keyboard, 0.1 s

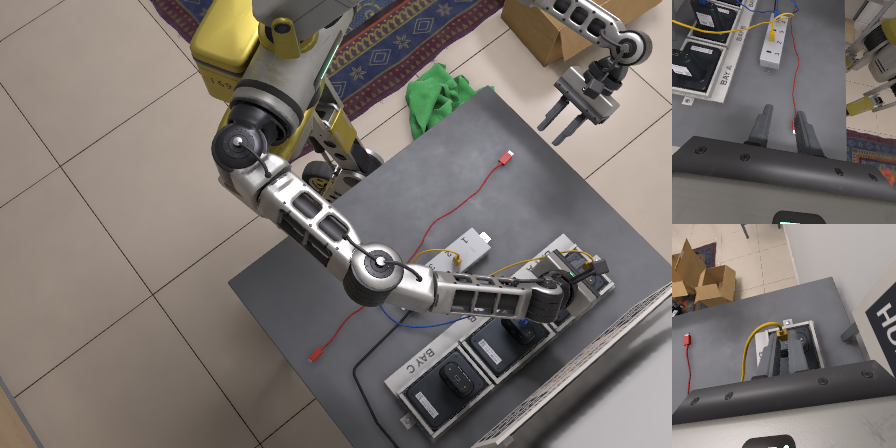R 402 1315 367, 57 69 45, 62 0 -78, 12. L 358 1268 630, -55 71 -43, -61 1 79, 31. Base. Camera 1446, -5 94 33, 100 5 0

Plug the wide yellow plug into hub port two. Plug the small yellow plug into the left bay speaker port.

R> d1 f4 s1 x12
